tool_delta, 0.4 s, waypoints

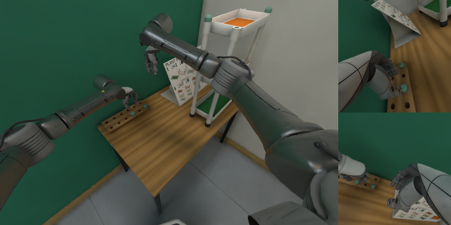R -84 384 680, 8 98 -19, -49 21 85, 34, tips 14 26 134, 26 76 135, 6 76 135, -11 44 71. L -220 570 624, 0 100 0, -46 0 -89, 34, tips 14 -25 134, 25 -76 136, 7 -76 135, -11 -43 71. Base. Head -15 45. Camera 675, 0 71 70, 100 0 0

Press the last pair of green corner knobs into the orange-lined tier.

R524547596488498500501t500500500i500500500r500500500 L488499539500499499501t500500500m500499500r500500499 B500500500
